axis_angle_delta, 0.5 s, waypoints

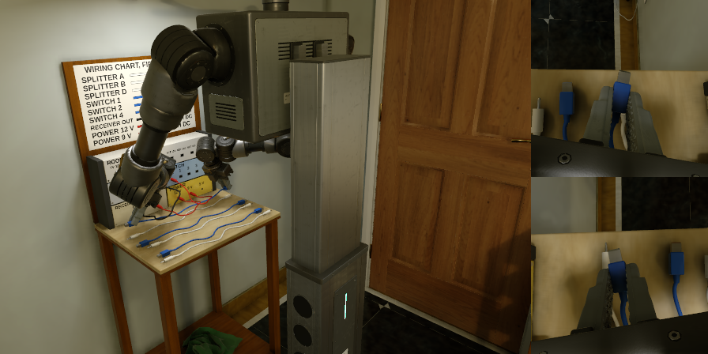R 529 -201 68, 10 -48 -87, -98 -19 0, 15. L 523 210 71, 12 56 -82, 98 -22 0, 15. Base. Camera -638 748 656, 66 -67 -35, -72 -70 -3

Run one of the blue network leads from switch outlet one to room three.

right position: -8.5 0.3 2.4; rotation: -0.02 0.02 1.00 20.9; gripper: 0.0
left position: -8.0 -0.4 2.5; rotation: 0.01 0.00 -1.00 20.5; gripper: 0.0
base: 0.0 0.0 0.0
